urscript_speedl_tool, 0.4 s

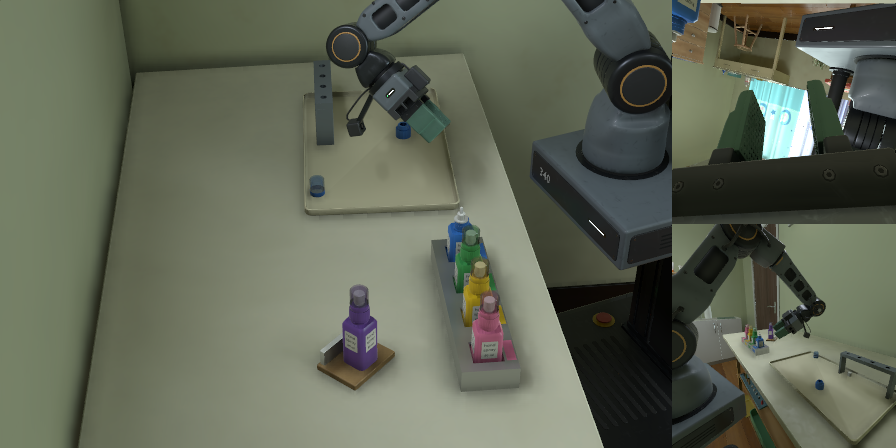R 131 927 1545, 69 58 -43, 24 37 90, 38. Base. Camera 1082, -2 58 81, 100 3 0

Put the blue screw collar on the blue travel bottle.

speedl(in_tool([0.022, 0.218, -0.091, -0.72, 0.50, -0.77]), a=5)
rq_move(151)
set_base([0.000, 0.000, 0.000])
